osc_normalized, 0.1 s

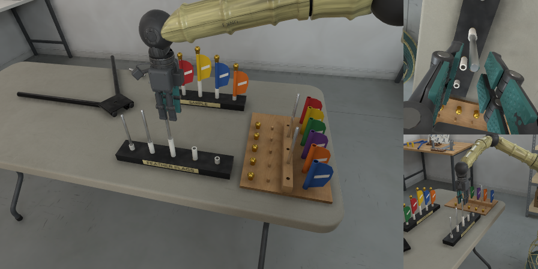R 819 -38 964, 0 1 -100, 75 -66 -1, 30. Camera 235 129 1394, 68 -31 -66, -45 -89 -5

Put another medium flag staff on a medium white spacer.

[0.000, 0.005, 0.079, 0.000, 0.000, 0.000, 0.47]
